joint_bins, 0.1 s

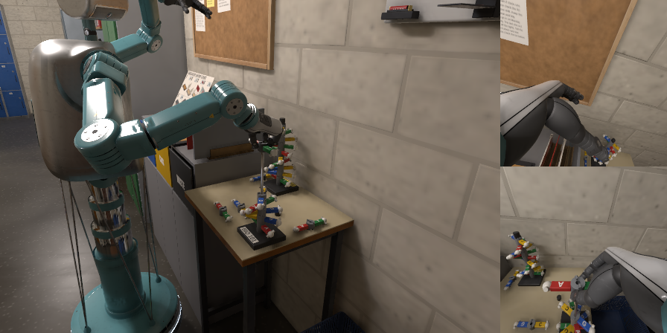R joints -29 61 51 106 88 -65 26, 395 -500 307, 21 53 -82, 93 -38 -1, 13, tips 15 26 124, 15 63 126, 6 44 65. L joints 106 27 -41 114 67 -102 120, 433 51 666, 31 -78 -55, -92 -39 4, 96, tips 15 12 123, 21 -106 124, 4 -106 125. Torso joints 388. Base. Camera -58 -1225 595, 45 80 -38, 87 -49 0

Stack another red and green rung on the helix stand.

128 127 126 128 127 130 127 0 128 128 128 128 128 128 128 128 128 128 128 128 128 128 128 128 255 128 128 128 128 128 128 128 128 128 128 128 128 128
